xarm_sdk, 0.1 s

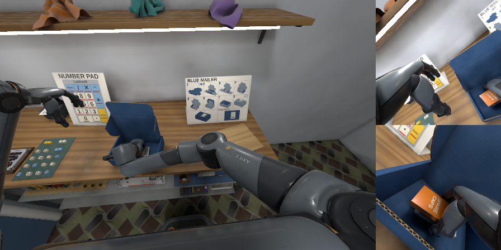R 496 232 879, 1 1 -100, 100 -5 1, 50, tips 16 12 123, 26 78 125, 6 78 125, -14 43 56. L 498 382 1199, 7 1 -100, -100 6 -7, 78, tips 16 0 124, 28 -94 125, 6 -94 125, -13 -40 67. Base. Head -6 49. Camera 127 -7 1518, 65 -7 -76, -10 -100 0
right.set_servo_cartesian([495.6, 232.4, 879.4, 179.3, -0.4, 87.3])
right.set_gripper_position(439)
right.move_thumb(16.1, 12.0, 123.4)
right.move_index(26.4, 78.0, 125.0)
right.move_middle(5.6, 78.0, 124.5)
right.move_ring(-13.6, 43.0, 55.9)
left.set_servo_cartesian([498.3, 381.9, 1198.6, -175.8, 0.6, -93.2])
left.set_gripper_position(690)
left.move_thumb(16.4, 0.4, 123.5)
left.move_index(27.9, -93.6, 124.6)
left.move_middle(5.6, -94.4, 124.7)
left.move_ring(-13.1, -40.3, 66.9)
base.move(0.0, 0.0, 0.0)
head.move(-5.7, 49.4)

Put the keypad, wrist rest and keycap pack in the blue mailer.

right.set_servo_cartesian([495.9, 232.8, 880.1, 179.3, -0.4, 87.3])
right.set_gripper_position(310)
right.move_thumb(18.1, 32.2, 121.3)
right.move_index(25.3, 68.5, 123.4)
right.move_middle(5.6, 68.1, 122.3)
right.move_ring(-13.5, 43.0, 55.9)
left.set_servo_cartesian([498.3, 381.7, 1198.8, -175.8, 0.6, -93.2])
left.set_gripper_position(691)
left.move_thumb(16.6, 0.2, 123.5)
left.move_index(27.7, -93.8, 124.6)
left.move_middle(5.6, -94.2, 124.6)
left.move_ring(-13.2, -40.3, 67.0)
head.move(-5.9, 49.4)
